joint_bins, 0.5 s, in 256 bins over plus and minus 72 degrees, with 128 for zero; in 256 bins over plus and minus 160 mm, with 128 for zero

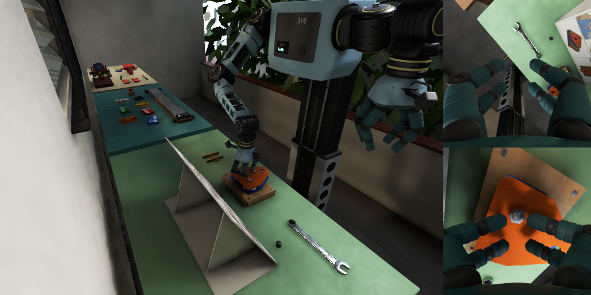R joints 44 9 -95 84 -135 77 56, 317 29 59, -1 -2 -100, -89 -45 2, 20, tips 19 -18 109, 19 18 109, -19 18 109, -19 -18 109. L joints 74 121 -72 136 -81 87 -21, 261 430 382, 0 0 -100, 79 -61 0, 30, tips 19 23 131, 19 -23 131, -19 -23 131, -19 23 131. Torso joints 934. Base. Camera 746 645 620, -41 -76 -50, -88 48 -2

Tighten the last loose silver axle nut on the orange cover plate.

144 131 107 138 136 116 39 46 128 128 128 128 128 128 128 128 128 128 128 128 128 128 128 128 128 128 128 68 128 128 128 128 128 128 128 128 128 128 128 128 128 128 128 128
